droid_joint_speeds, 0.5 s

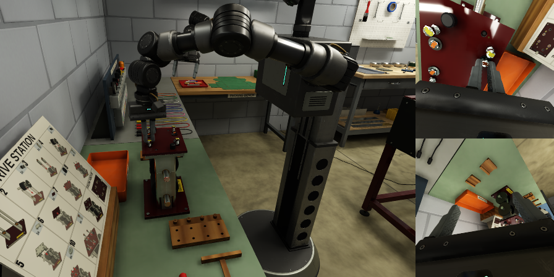R joints 119 70 -99 125 -70 19 95, 455 -333 1123, 25 40 -88, -85 53 0, 100. L joints 110 6 -130 62 -65 35 63, 655 175 1026, 0 0 -100, 99 13 0, 12. Torso joints 765. Camera 667 950 1394, -24 -87 -43, -97 24 4

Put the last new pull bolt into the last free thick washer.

[0.00, 0.00, 0.00, 0.00, 0.00, 0.00, 0.00, 0.09, 0.01, 0.04, 0.04, 0.08, -0.01, -0.05, -1.86, 1.00, -0.002]
